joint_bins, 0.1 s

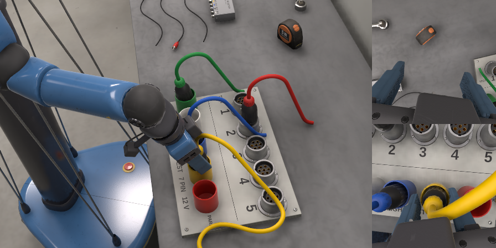R joints 11 2 95 17 -83 -50, 509 -231 82, 30 24 -92, 63 -78 0, 48. L joints 2 19 104 1 -109 -2, 571 233 239, 24 0 -97, 0 -100 0, 94. Torso joints 832. Base. Camera 737 -829 922, -25 61 -75, 96 26 -10

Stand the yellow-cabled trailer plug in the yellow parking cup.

128 128 128 128 128 128 136 128 128 128 128 128 128 255 128 128 128 128
